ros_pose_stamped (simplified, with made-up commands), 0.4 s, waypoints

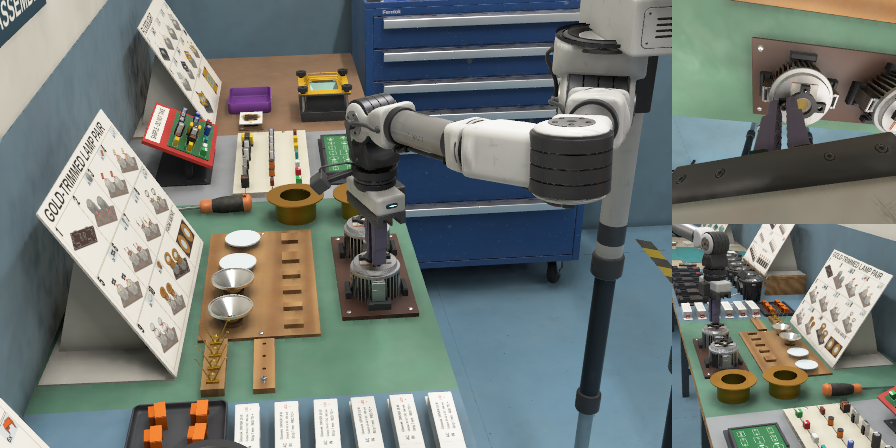R 573 8 88, -2 -1 -100, 29 -96 0, 8. Base. Camera 766 1242 741, -10 -90 -43, -99 12 -2
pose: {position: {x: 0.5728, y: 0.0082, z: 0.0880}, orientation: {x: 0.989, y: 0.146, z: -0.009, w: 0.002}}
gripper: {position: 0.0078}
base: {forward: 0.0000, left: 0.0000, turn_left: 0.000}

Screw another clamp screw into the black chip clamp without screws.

pose: {position: {x: 0.5738, y: 0.0084, z: 0.0869}, orientation: {x: 0.940, y: -0.340, z: -0.003, w: 0.003}}
gripper: {position: 0.0000}
base: {forward: -0.0005, left: -0.0001, turn_left: 0.000}
